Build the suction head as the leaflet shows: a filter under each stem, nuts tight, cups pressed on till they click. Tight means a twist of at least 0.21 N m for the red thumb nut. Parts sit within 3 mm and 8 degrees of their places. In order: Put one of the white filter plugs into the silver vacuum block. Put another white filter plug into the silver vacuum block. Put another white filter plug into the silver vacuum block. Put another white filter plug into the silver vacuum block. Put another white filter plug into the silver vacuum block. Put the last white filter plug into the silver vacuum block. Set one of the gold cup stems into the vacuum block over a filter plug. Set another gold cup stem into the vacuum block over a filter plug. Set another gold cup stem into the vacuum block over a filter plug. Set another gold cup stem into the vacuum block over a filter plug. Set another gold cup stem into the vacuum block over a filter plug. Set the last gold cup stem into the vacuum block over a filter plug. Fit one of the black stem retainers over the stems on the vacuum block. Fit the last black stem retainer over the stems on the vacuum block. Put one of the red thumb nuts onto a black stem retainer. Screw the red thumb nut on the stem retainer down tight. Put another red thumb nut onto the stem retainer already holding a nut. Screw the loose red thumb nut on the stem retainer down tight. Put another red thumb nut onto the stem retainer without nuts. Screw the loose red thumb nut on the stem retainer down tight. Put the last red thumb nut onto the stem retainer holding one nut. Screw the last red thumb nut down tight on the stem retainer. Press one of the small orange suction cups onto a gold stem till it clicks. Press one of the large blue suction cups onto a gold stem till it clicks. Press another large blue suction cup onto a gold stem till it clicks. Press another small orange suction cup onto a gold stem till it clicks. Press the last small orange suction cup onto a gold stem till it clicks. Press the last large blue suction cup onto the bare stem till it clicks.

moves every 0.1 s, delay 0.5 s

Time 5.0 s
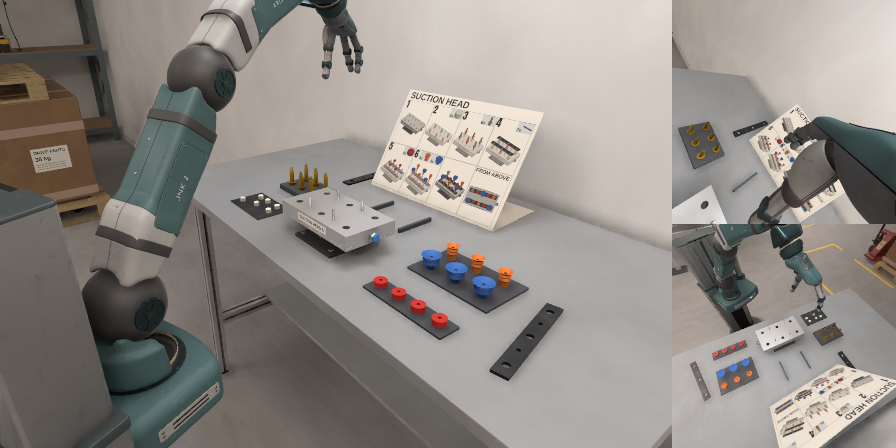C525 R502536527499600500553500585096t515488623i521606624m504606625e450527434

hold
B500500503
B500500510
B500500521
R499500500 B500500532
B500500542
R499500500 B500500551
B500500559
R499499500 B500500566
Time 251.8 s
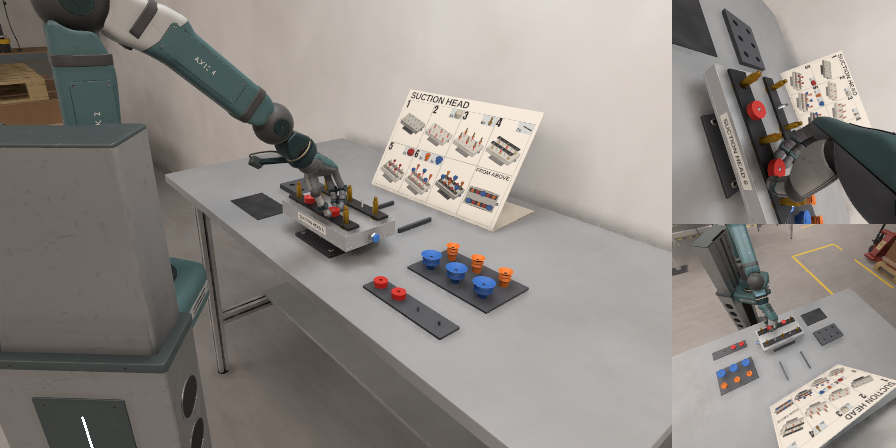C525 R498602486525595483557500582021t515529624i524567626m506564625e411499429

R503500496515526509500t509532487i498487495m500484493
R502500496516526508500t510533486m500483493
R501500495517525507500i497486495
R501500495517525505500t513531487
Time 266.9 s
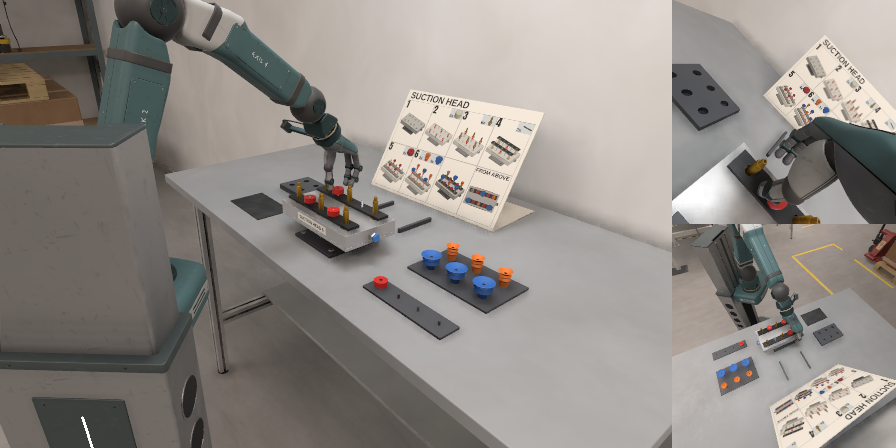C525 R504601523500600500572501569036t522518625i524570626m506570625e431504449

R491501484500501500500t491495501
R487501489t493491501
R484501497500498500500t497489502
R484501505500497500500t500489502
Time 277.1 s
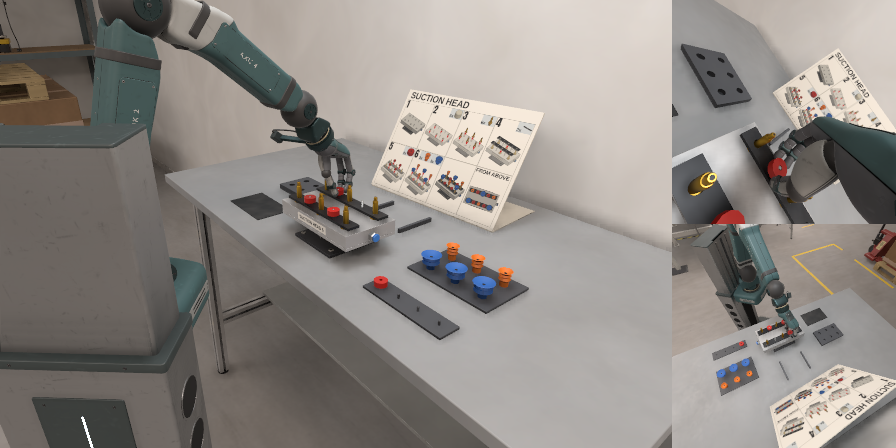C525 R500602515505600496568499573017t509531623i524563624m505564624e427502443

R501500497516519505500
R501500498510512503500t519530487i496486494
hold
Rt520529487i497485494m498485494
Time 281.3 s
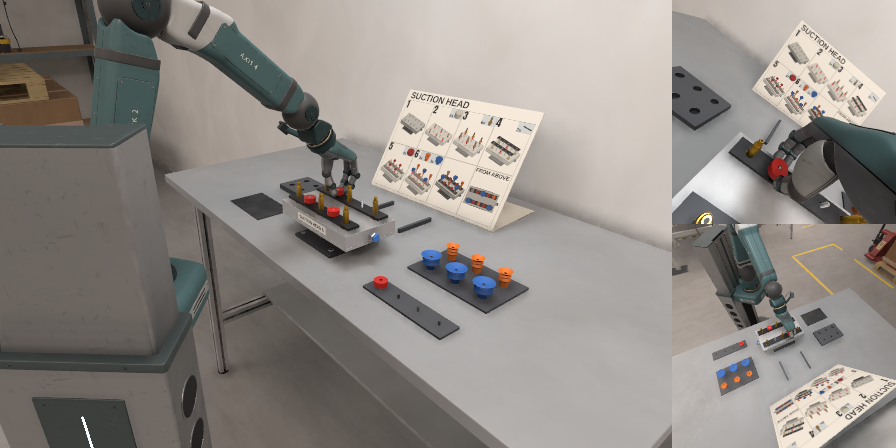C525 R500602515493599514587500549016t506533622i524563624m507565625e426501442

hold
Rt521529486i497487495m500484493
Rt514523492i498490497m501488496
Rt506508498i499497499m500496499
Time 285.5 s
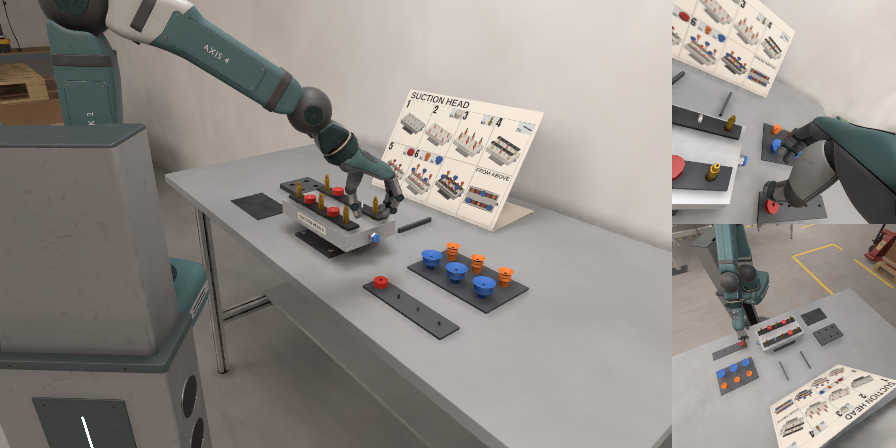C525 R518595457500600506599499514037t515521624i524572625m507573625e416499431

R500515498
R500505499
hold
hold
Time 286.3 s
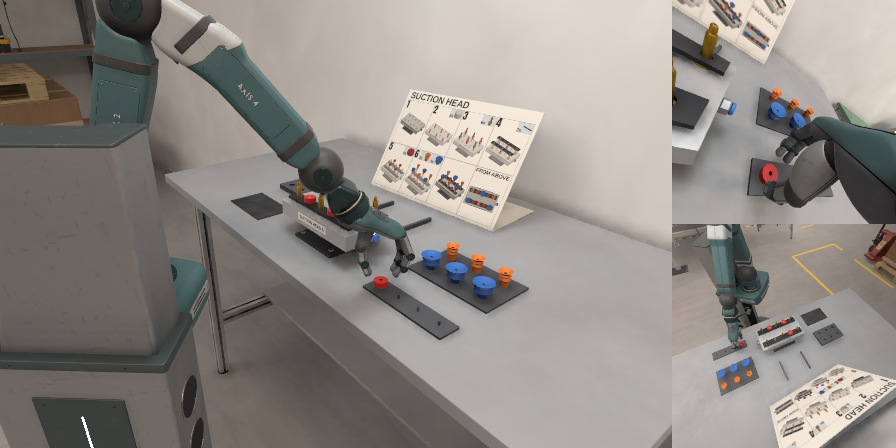C525 R521616446500600500599500512037t515521624i524572625m507573625e430501432

R500512500
R500507500
hold
hold
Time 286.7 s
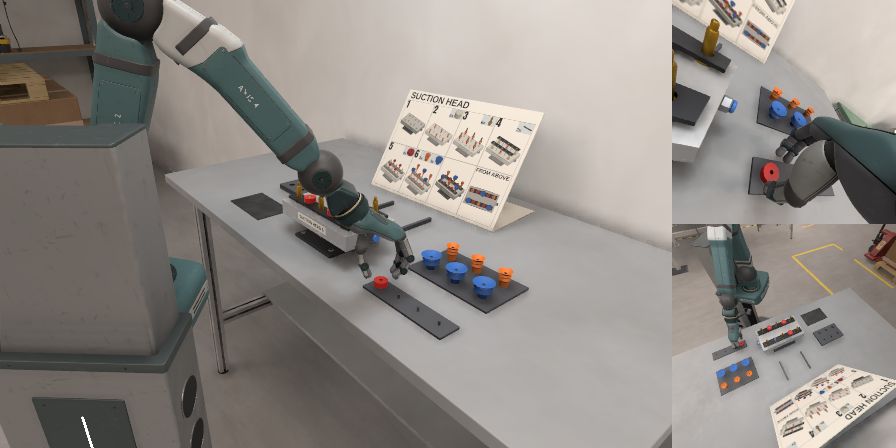C525 R521619446500600500599500512037t515521624i524572625m507573625e433502432

hold
Rt500504500i500496500m500495500
hold
Rt500504500i500496500m500495500
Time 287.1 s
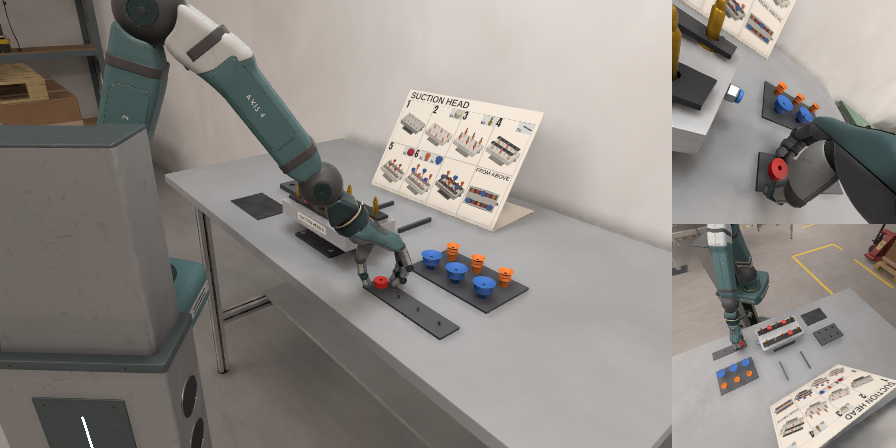C525 R521622446500600500599500512037t515521624i524572625m507573625e436503433

Rt500503500i500496500m500495500
Rt500503500i500496500m500495500
Rt500503500i500496500m500495500
Rt500503500i500496500m500495500
Rt500499500i500496500m500499500
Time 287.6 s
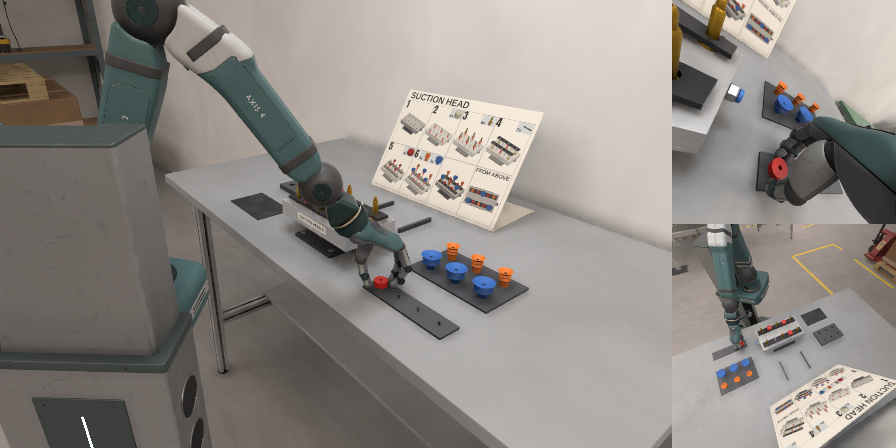C525 R521622446500600500599500512029t515524624i524569625m507568625e436503433

Rt500504499i500499499m500498499
Rt500509498i499497499m500496498
Rt501513496i499495498m499494497
R500495500t501512497
R500487500t501512497i499494498
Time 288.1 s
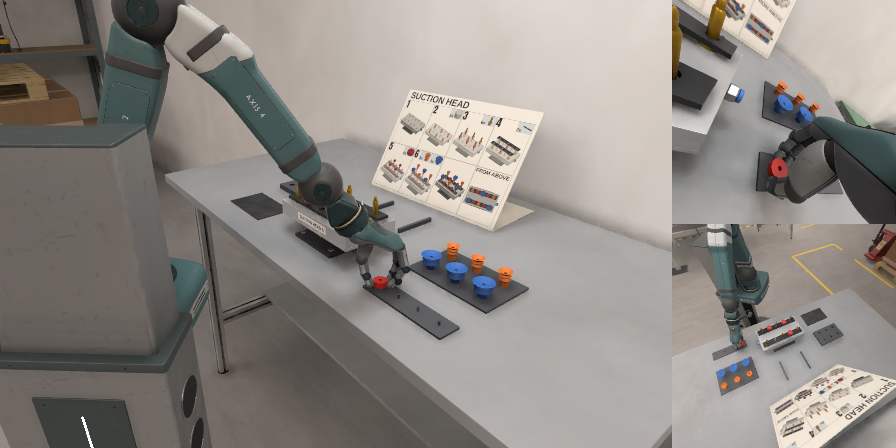C525 R521622446500600500599500512022t515526624i524564625m507563626e435503433

R499479501m500494498
R499472504500499500500
R499468513500497500500
R498464524500494500500
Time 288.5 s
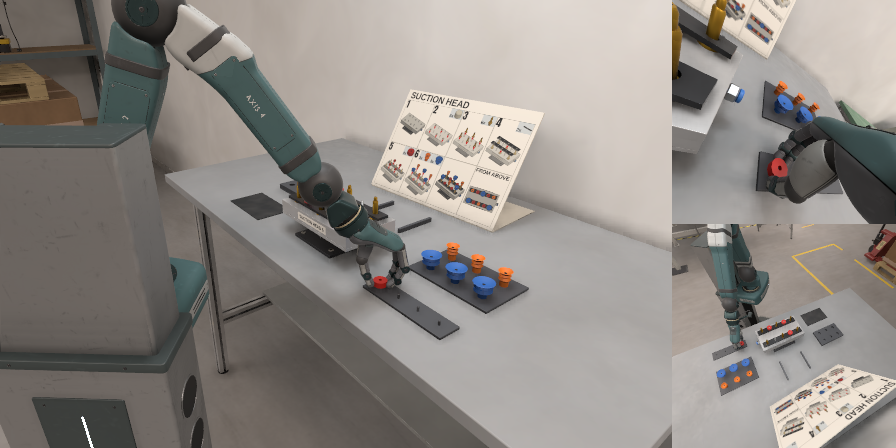C525 R521622446500600500599500512020t515528624i524564625m506562625e435503432

R496465534500491500500
R495467540500490500500
R494471543500489501500
R494473546500489500500
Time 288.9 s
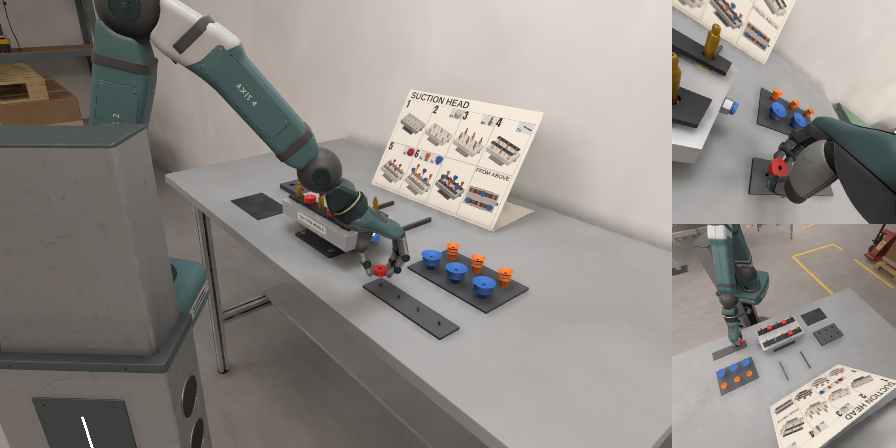C525 R520613447500600500599500513020t515528624i523564625m506562625e426501432

R493476548501489500500
R493478550501489500500
R493483551500488500500
R492490553500488501500
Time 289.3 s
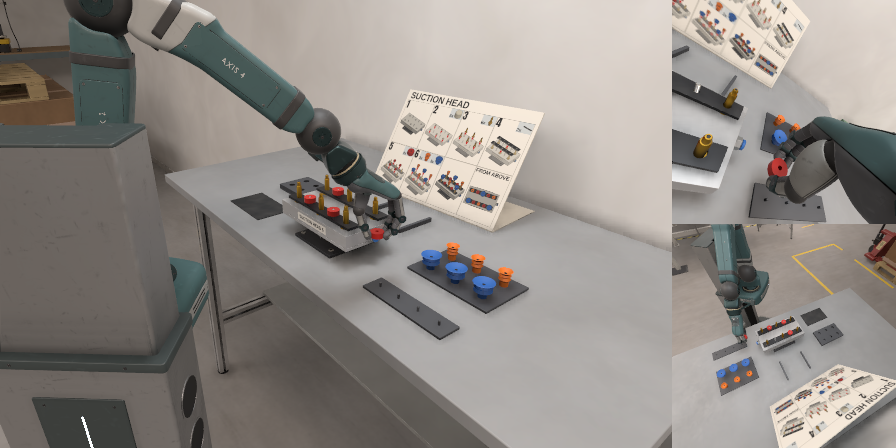C525 R519598461500600500597500525020t515528624i523564625m506562625e419500432

R493503547501490501500
R495519534501494500500
R496527521501496500500
R497524510
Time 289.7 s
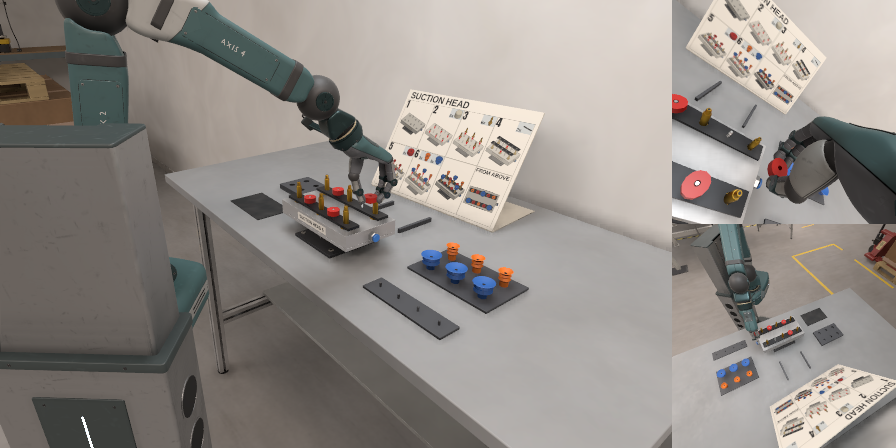C525 R517588480500600500591500541020t515528624i523564625m506562625e418500433

R498516504
hold
hold
R500500500
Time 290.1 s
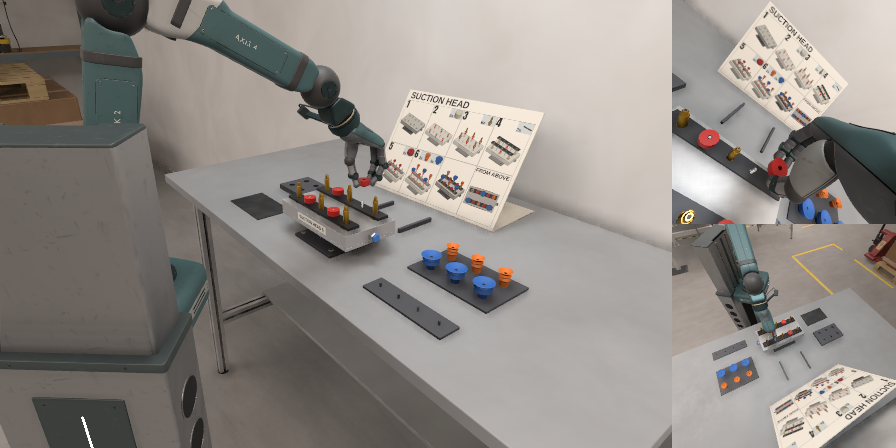C525 R515592496500600499586500552020t515528624i523564625m506562625e424501438

hold
hold
hold
R501501500
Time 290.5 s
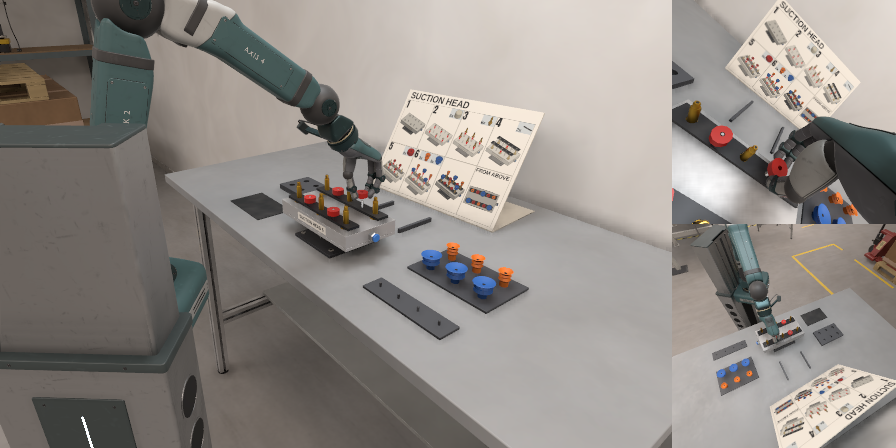C525 R514597497500600500585500553020t515528624i523564625m506562625e426501439

R501503500
R501505500
R500506500
R500507500
R500507500
R500507500
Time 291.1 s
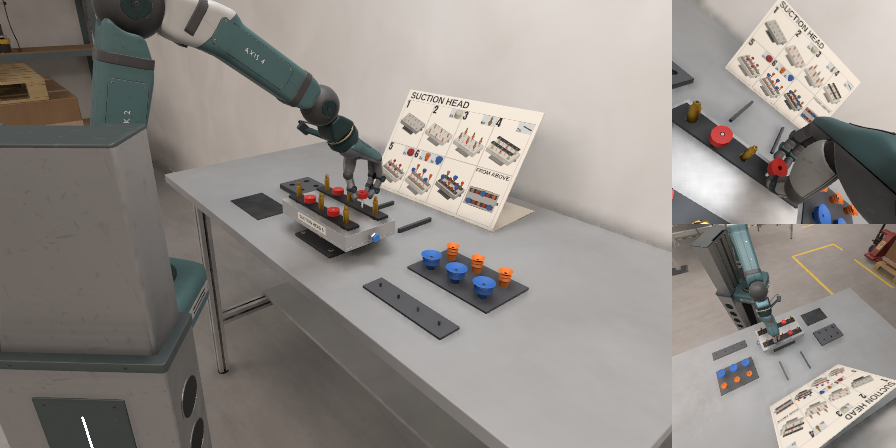C525 R514598497500600500585500553020t515528624i523564625m506562625e427501439

hold
hold
hold
Rt500506499i500497499m500497499
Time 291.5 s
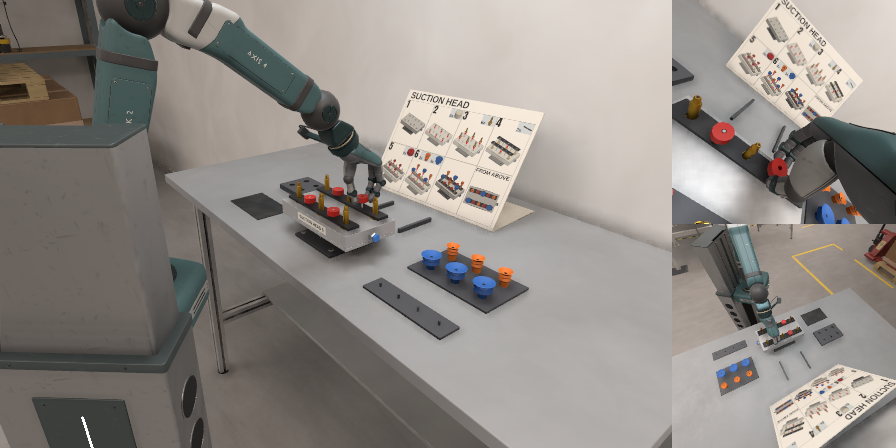C525 R514601497500600500585500553020t515528624i523564625m506562625e428501440

Rt500499500i500499500m500499500
Rt500498500i500502500m500502500
Rt500496500i500504500m500504500
hold
Rt500499500
Ri500501500m500504500
Ri500501500
Ri500501500m500503500
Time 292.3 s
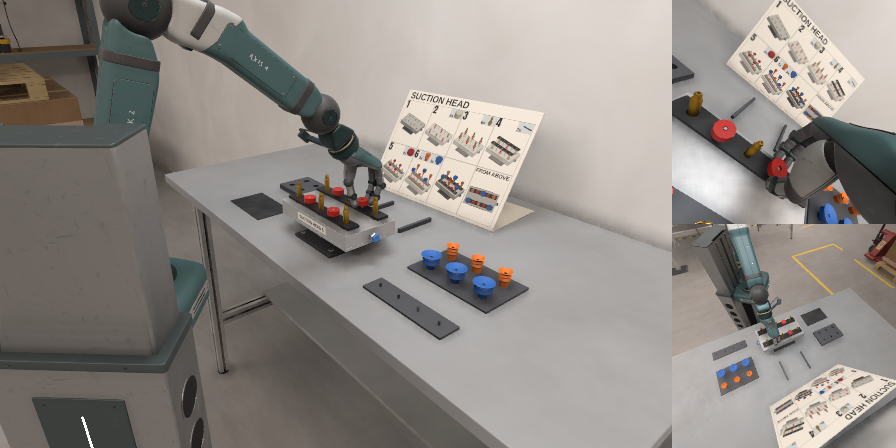C525 R514602497500600500585500553023t515526624i524565625m506563625e428502440

Rt500499500i500501500
hold
hold
R505499503
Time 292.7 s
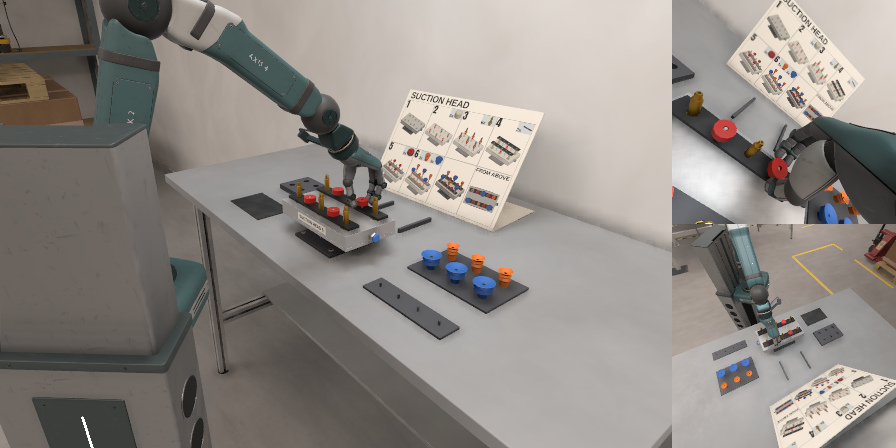C525 R514602497500600500585500553029t515524624i524568625m506568625e428502440

R508499506
R505499511500499500500
R502499515500497500500t501504500
R504500516t502507500
R509501513t502510499
